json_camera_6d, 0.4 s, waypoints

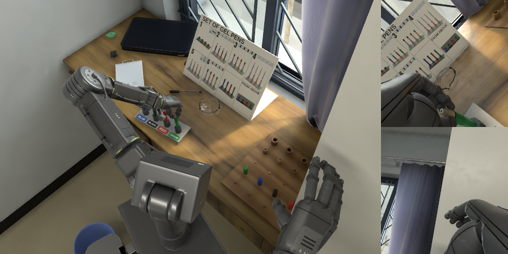R 165 90 563, 13 -51 85, 51 -70 -49, 81, tips 13 -10 103, 18 89 104, 3 90 105, -11 90 102, -24 88 86. L -62 -48 1452, 8 56 82, -77 56 -30, 7, tips 12 -29 104, 20 -47 106, 6 -50 105, -8 -34 53, -18 -33 47. Base. Camera 2165, -8 -57 -82
{"right": {"position": [0.165, 0.090, 0.563], "rotation": [-0.849, -0.501, -0.166, 0.511, -0.703, -0.495], "gripper": 0.081, "thumb": [0.013, -0.010, 0.103], "index": [0.018, 0.089, 0.104], "middle": [0.003, 0.090, 0.105], "ring": [-0.011, 0.090, 0.102], "little": [-0.024, 0.088, 0.086]}, "left": {"position": [-0.062, -0.048, 1.452], "rotation": [0.628, 0.612, -0.481, -0.774, 0.556, -0.304], "gripper": 0.007, "thumb": [0.012, -0.029, 0.104], "index": [0.020, -0.047, 0.106], "middle": [0.006, -0.050, 0.105], "ring": [-0.008, -0.034, 0.053], "little": [-0.018, -0.033, 0.047]}, "base": [0.000, 0.000, 0.000]}

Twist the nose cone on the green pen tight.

{"right": {"position": [0.166, 0.089, 0.563], "rotation": [-0.849, -0.502, -0.167, 0.512, -0.703, -0.494], "gripper": 0.081, "thumb": [0.013, -0.010, 0.103], "index": [0.018, 0.089, 0.104], "middle": [0.003, 0.090, 0.105], "ring": [-0.011, 0.090, 0.102], "little": [-0.024, 0.088, 0.086]}, "left": {"position": [-0.062, -0.049, 1.453], "rotation": [-0.215, 0.812, -0.543, -0.973, -0.130, 0.191], "gripper": 0.000, "thumb": [0.013, -0.033, 0.103], "index": [0.020, -0.044, 0.104], "middle": [0.006, -0.049, 0.104], "ring": [-0.008, -0.034, 0.053], "little": [-0.018, -0.033, 0.047]}, "base": [0.000, 0.000, 0.000]}
